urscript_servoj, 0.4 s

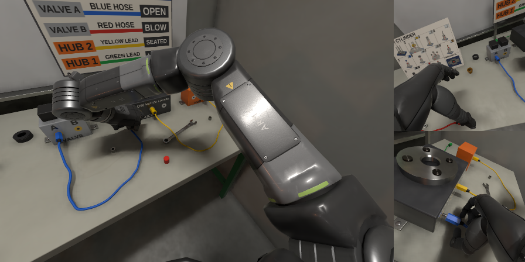R joints 120 4 -122 75 -93 94 -20, 612 -93 29, 30 0 -95, 2 -100 0, 13, tips 18 27 106, 17 66 107, 6 44 66, -10 41 58, -22 41 53. L joints 127 80 -74 123 -84 88 -119, 414 302 239, 5 -31 -95, -99 -17 0, 96, tips 15 12 123, 21 -106 124, 4 -106 125, -13 -107 122, -28 -104 102. Torso joints 169. Base. Head -33 36. Camera 160 -45 431, 56 -44 -70, -54 -84 10
servoj([2.0947, 0.0644, -2.1301, 1.3016, -1.6203, 1.6419, -0.3572]) # right
rq_move(220) # right
set_thumb([0.018, 0.027, 0.106]) # right
set_index([0.017, 0.066, 0.107]) # right
set_middle([0.006, 0.044, 0.066]) # right
set_ring([-0.010, 0.041, 0.058]) # right
set_little([-0.022, 0.041, 0.053]) # right
servoj([2.2159, 1.4049, -1.2882, 2.1446, -1.4709, 1.5367, -2.0815]) # left
rq_move(0) # left
set_thumb([0.015, 0.012, 0.123]) # left
set_index([0.021, -0.106, 0.124]) # left
set_middle([0.004, -0.106, 0.125]) # left
set_ring([-0.013, -0.107, 0.122]) # left
set_little([-0.028, -0.104, 0.102]) # left
set_torso([0.169])
set_base([0.000, 0.000, 0.0000])
set_head([-0.5768, 0.6267])

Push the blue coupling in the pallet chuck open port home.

servoj([2.1055, 0.0777, -2.1257, 1.3577, -1.6142, 1.6509, -0.3029]) # right
rq_move(222) # right
set_thumb([0.017, 0.027, 0.107]) # right
set_index([0.017, 0.067, 0.107]) # right
set_middle([0.006, 0.044, 0.074]) # right
set_ring([-0.010, 0.041, 0.064]) # right
set_little([-0.022, 0.040, 0.057]) # right
set_base([0.000, 0.000, -0.0006])
set_head([-0.5741, 0.6271])
